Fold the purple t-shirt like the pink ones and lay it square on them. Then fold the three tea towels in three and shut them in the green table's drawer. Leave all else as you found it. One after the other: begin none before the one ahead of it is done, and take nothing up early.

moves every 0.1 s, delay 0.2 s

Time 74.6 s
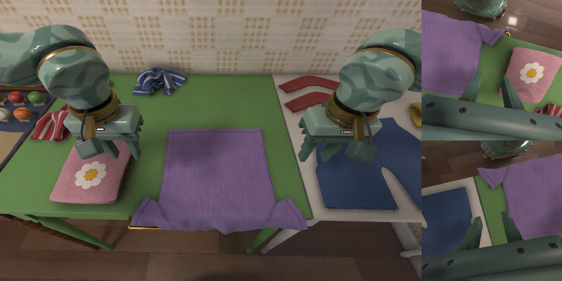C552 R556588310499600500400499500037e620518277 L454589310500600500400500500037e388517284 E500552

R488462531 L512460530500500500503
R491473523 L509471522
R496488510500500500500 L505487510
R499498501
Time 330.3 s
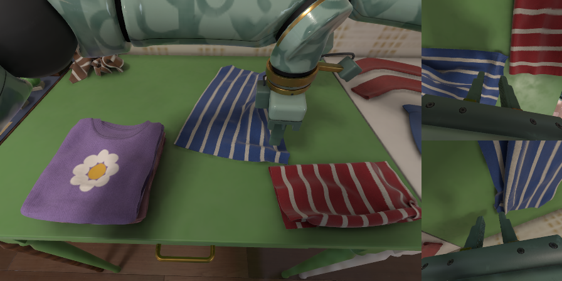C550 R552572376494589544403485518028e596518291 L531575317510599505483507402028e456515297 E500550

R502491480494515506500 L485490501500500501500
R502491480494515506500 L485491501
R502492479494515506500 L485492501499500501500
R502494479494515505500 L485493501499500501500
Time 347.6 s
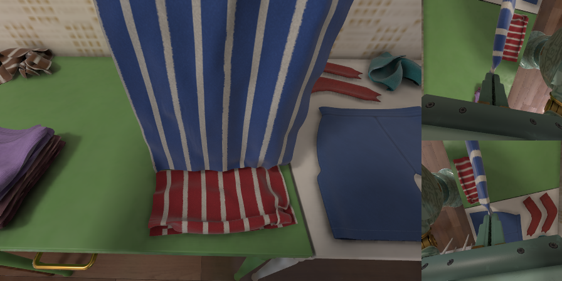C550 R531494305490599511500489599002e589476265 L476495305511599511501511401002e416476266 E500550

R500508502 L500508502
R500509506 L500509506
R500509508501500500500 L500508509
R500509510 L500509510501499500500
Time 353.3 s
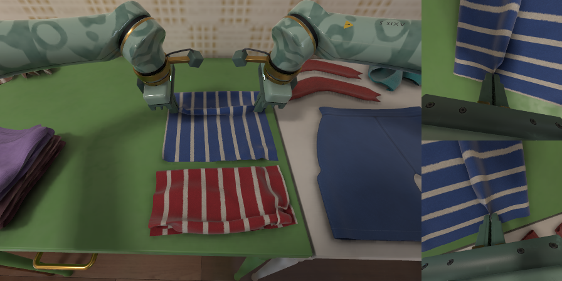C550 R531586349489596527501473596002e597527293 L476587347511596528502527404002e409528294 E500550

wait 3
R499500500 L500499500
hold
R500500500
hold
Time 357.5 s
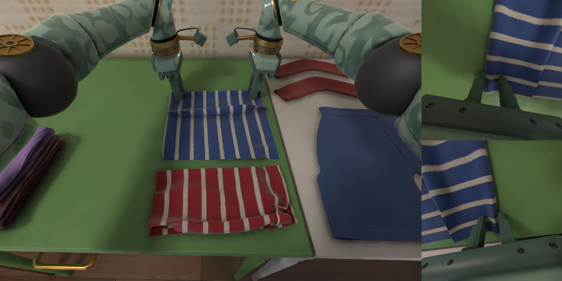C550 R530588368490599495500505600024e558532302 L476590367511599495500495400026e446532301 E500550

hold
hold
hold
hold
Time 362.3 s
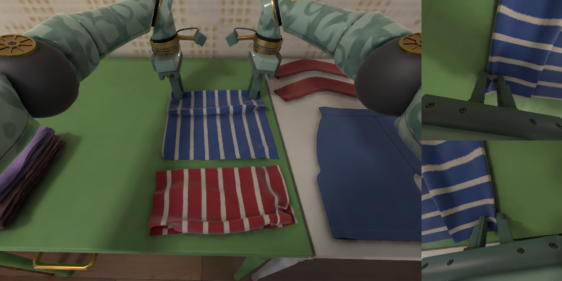C550 R530588368490599495500505600020e558532302 L476590367511599495500495400019e447532301 E500550

hold
R500500500500500500493 L500500499500500500494
hold
hold
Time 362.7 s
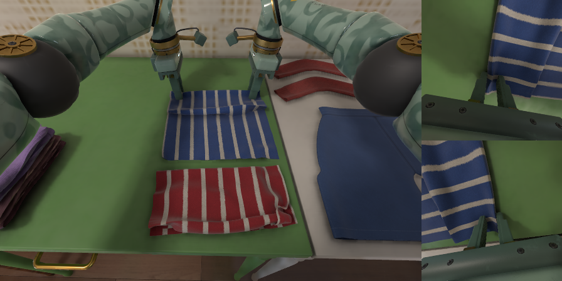C550 R530588368490599494500506600020e558532302 L476590367511599495500495400019e447532301 E500550

hold
R500501499501500500496 L500501500500500500495
hold
R500501500500500500500
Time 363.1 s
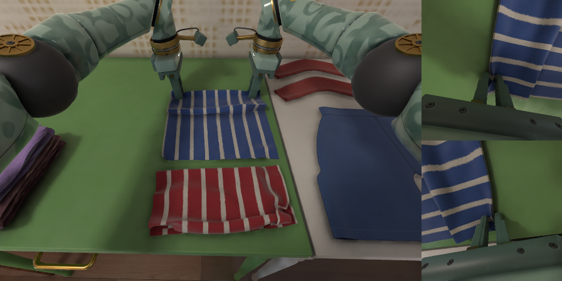C550 R530588368490599494500506600013e557532302 L476590367511599495500495400014e447532301 E500550

hold
R500501500500500500497 L499501500500500500497
hold
L499501500500500500504
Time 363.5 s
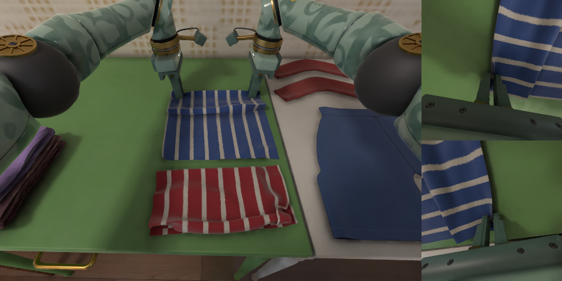C550 R530588368490599495500505600004e558532302 L476590367511599495500495400003e447532301 E500550

hold
L500501500500500500495
hold
hold
L499501500
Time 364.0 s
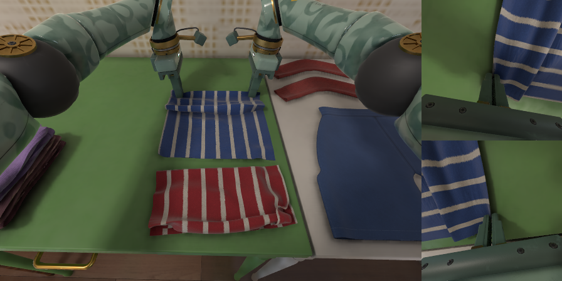C550 R530588368490599495500505600004e558532302 L476590367511599495500495400003e447532301 E500550

hold
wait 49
R500494499501500500500 L499494499501500500500
R500487498 L499487498502500500500
R501483496502500501495 L499483496503500500500
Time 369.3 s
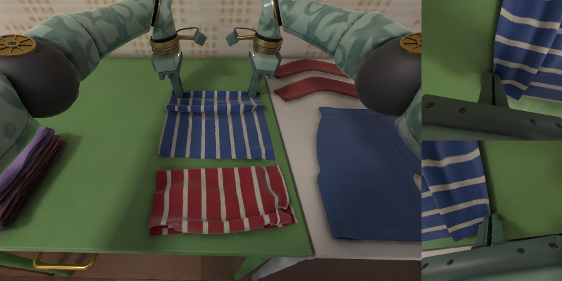C550 R530588368490599495500505600004e558532302 L476590367511599495500495400002e447532301 E500550

R501482494503500501500 L500481494503500499500
R501481494503500501500 L500481493502499499500
R500481493502500501500 L499481493502499499500
R500479490502500501500 L499479490502500499500
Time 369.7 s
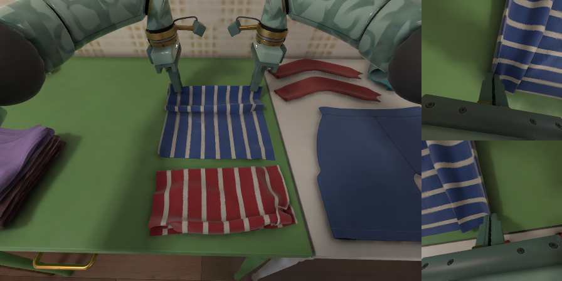C550 R530581366489599499500501600002e566527301 L476582365512599499500499400002e439527301 E500550

R500478488503500501500 L499477487503500499500
R500477485503500501500 L499476484503500500500
R500476482503500501500 L499477482503500500500
R501479481503500500500 L499479481503500499500
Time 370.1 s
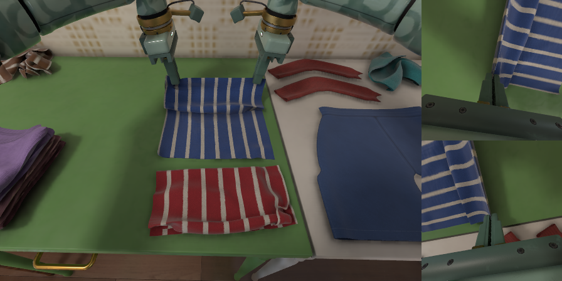C550 R530572362487599503500497600002e574521299 L476573361513599503501503400002e430522299 E500550

R501482481503500500500 L499481480503500499500
R500485481502501500500 L499485481502500500500
R501488481502501500500 L500488481502499501500e485497494
R501489481503500500500 L500490481503499501500e485497494
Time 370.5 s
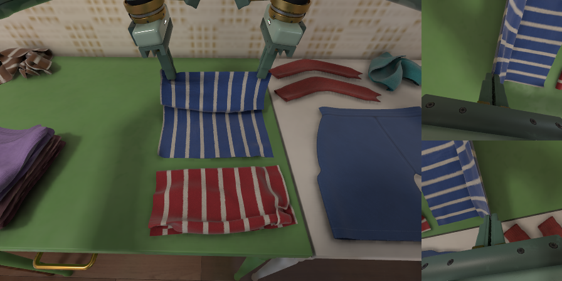C550 R530564354486599508500492600002e584515295 L476565353514599508501508400002e420516296 E500550

R501490481503500500500 L499491480503500500500
R501492481503500500500e515499493 L500492480503500500500
R501495482502500500500e512501495 L500495481
R501498488501500500500 L499498488501500501500
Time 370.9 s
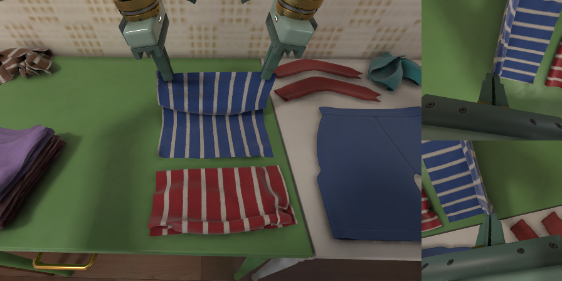C550 R530559346486598512501488599002e591513292 L476561344514598512501512401002e413514293 E500550

hold
L499500500500500500500
hold
hold
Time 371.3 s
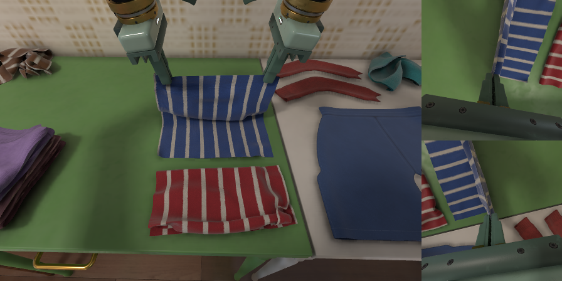C550 R530558342485598514501486599002e595513290 L477560340514598514501514401002e410513291 E500550

hold
hold
hold
hold
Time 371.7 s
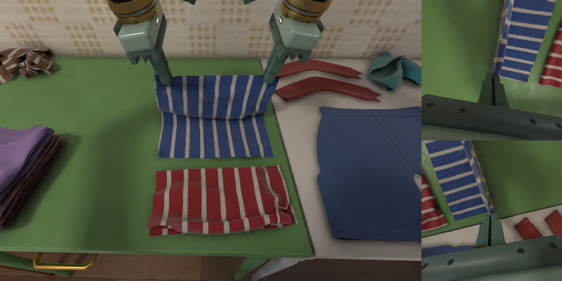C550 R530558342485598514501486599002e595513290 L477560340514598514501514401002e410513291 E500550

hold
hold
hold
hold
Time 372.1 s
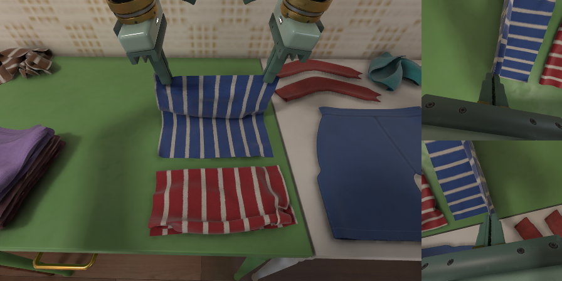C550 R530558342485598514501486599002e595513290 L477560340514598514501514401002e410513291 E500550

hold
hold
R500505492502500499500 L499505492501499500500
R500511484503500499500 L499511485503499500500
R499513481503501500500 L498513482503500501500
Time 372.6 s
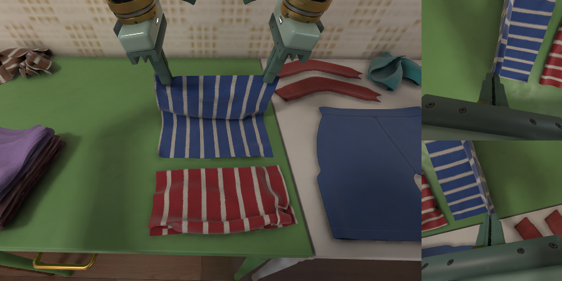C550 R530559342486598514501486599002e595513290 L477560340514598514501514401002e410513291 E500550

R499514482503501500500 L498514482503500501500
R500515482503500500500 L499515482503500500500
R500516482503500500500 L499516482503500500500
R500518481503500499500 L498518482503499501500
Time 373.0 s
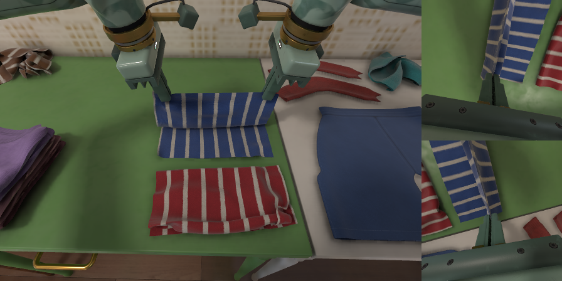C550 R529565334486597519501481598002e600516288 L476566332514597519502519402002e405516290 E500550

R500520481504500499500 L499520482504499501500
R500521481504501500500 L499521482504499500500
R500521482504501500500 L499522482504500500500
R500520483504500500500 L499520484503500501500
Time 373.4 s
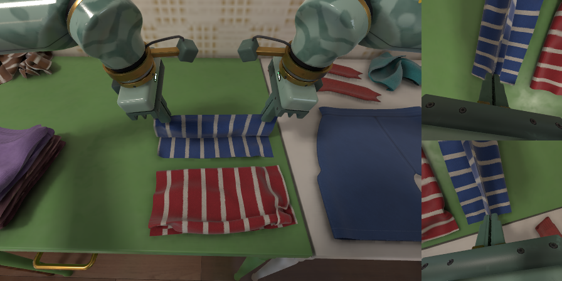C550 R529573326486596525501475597002e605520287 L476574324514596525502525403002e400520288 E500550

R500517486503500500500 L499518487503499501500
R501514488 L499514489
R501511491501500499500 L499512490501500500500
R500510492 L499510492501500500500
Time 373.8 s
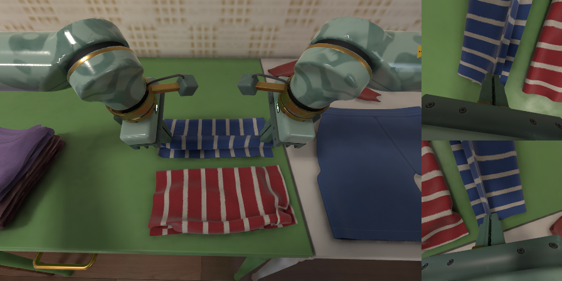C550 R529580319485595529502471596002e607524286 L476581318514595529503529404002e398524288 E500550

R500509493501501500500 L499508494
R501506495 L499506495
R501504497501500499500 L499505497
R501503498 L499503498501500501500
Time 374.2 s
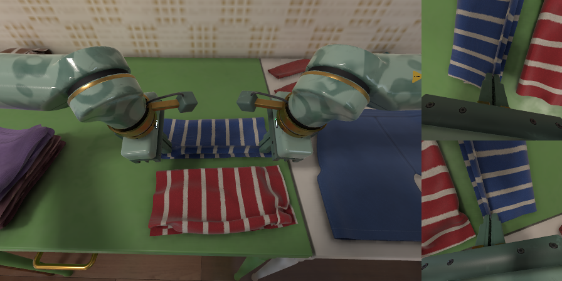C550 R529585316486594530502470595002e608526285 L476586315514594530503530405002e397527288 E500550

hold
hold
hold
R501500501500500500510 L499501500499500500510
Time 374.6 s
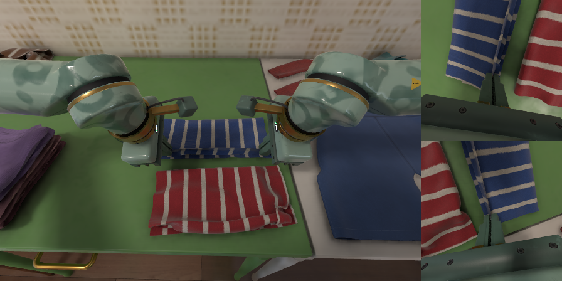C550 R529586315486594531502469595002e608527286 L476587314514594531502531405002e397527288 E500550

R501500500500500500507 L499501500499500500507
hold
hold
R500499500500500500504 L500498499501500501508
R500498500
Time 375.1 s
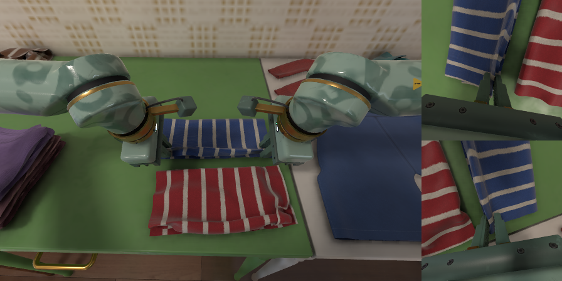C550 R529586315486594531502469595012e608527285 L476587314514594531503530405008e397527287 E500550

R500496499500500499505 L500496499500500500504
R501493497 L500493498500501500500
R501489497500499500503 L499489497500502501503
R501486497500497500500 L499486496500502501500
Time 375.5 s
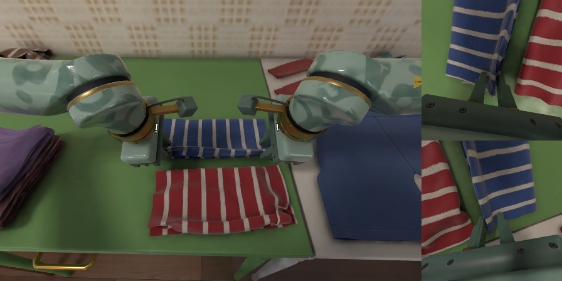C550 R529585315486594531501469595021e608526285 L476586314514594531502531405021e397527288 E500550

R501484498500496498500 L498484498501503501500
R500484500501495497500 L497483500501506502500
R499483503501492497500 L496482503501508503503
R500481505501489496500 L496480505501511505500
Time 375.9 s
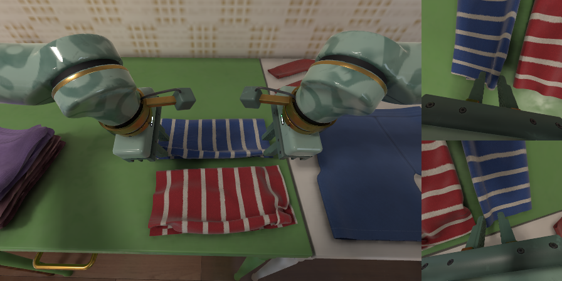C550 R530580314486594531498469595024e609523284 L475581313514594531498532405024e396523287 E500550

R500481506502486494503 L495479506502513506500
R500480507502485493500 L493478508502515507500
R500480508502484493500 L492479509502517507500
R500480509502483493500 L493479510502517507500
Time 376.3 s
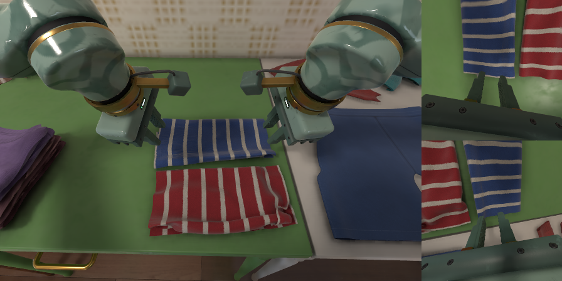C550 R530573316487594531484468593024e608518284 L474574315513594531484533407027e396517285 E500550

R500481508502483493500 L494480510502516508500
R500482508502484493500 L494482509502516508500
R500484508502485493500 L494483508502516507500
R499485508501485493500 L494484509502515506500
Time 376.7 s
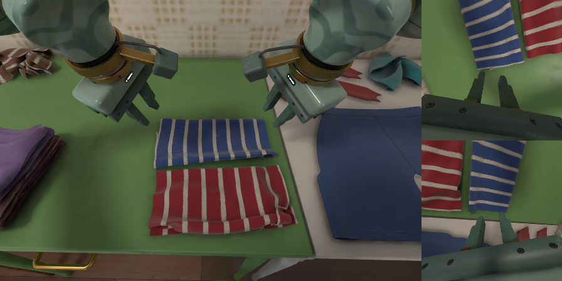C550 R530563320490595531454468583027e605511283 L470563320510595531455532417027e396511282 E500550

R500486508501486493500 L495485509502514507500
R499487508502486494500 L496486508501514507500
R499486509502486494500 L496486508501514507500
R498487508501486494500 L495487508502514506500
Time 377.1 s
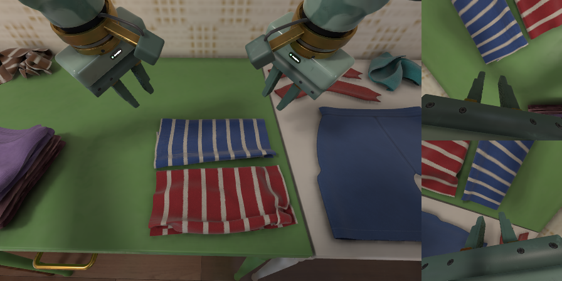C550 R530557323493595531436472571027e602506283 L468557323508595531436529428027e396506281 E500550

R498488508501486493500 L495488508502514506500
R498488509502486493500 L495488509502514507500
R498489509502486493500 L496489509502513507500
R498489509502486493500 L496490508502513507500
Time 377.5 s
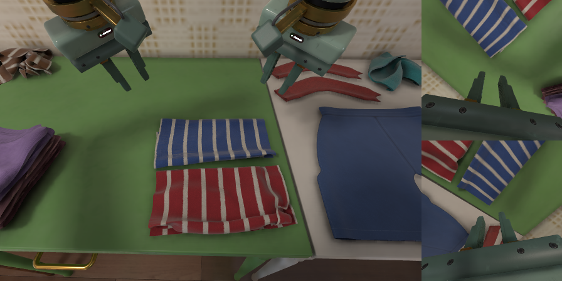C550 R529551328496595532418479553027e599502283 L465551328505595532418522447027e398503279 E500550

R497490509501487493500 L496490509502514507500
R497490510501487493500 L496490509501514507500
R498493508502489495500 L497493507501510506500
R499497503501495498500 L498497503501505503500
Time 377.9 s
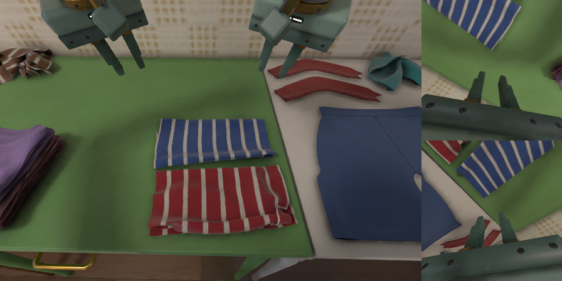C550 R528547332499594533407487534027e594498283 L463547332502594534407514466027e399499279 E500550

hold
hold
R500499499
L501499499 B500502500
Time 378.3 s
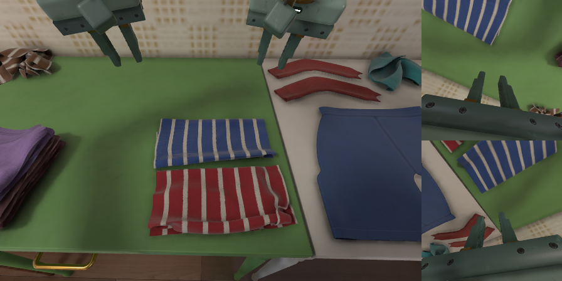C550 R527545334500594534403491524027e592496283 L462545334500594534403509476027e400498278 E500550

B500507500
B500514500
B500523500
B500530500
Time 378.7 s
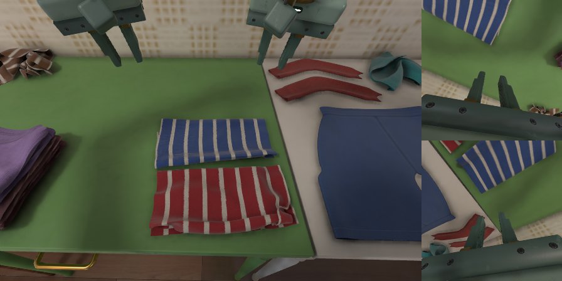C550 R527545334500594534403491524027e592496283 L462545334500594534403509476027e400498278 E500550

B500537500
B499543500
B499548500
B500553500
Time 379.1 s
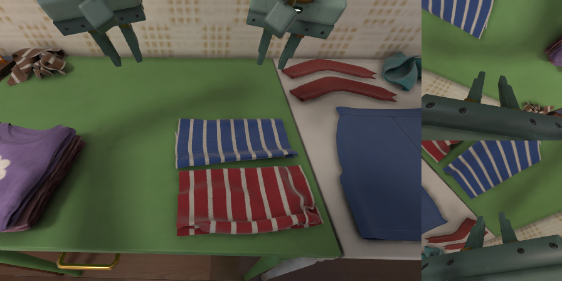C550 R527545334500594534403491524027e592496283 L463545334500594534403509476027e400498278 E500550

B500559500
B499562501
B499565501
B500566500
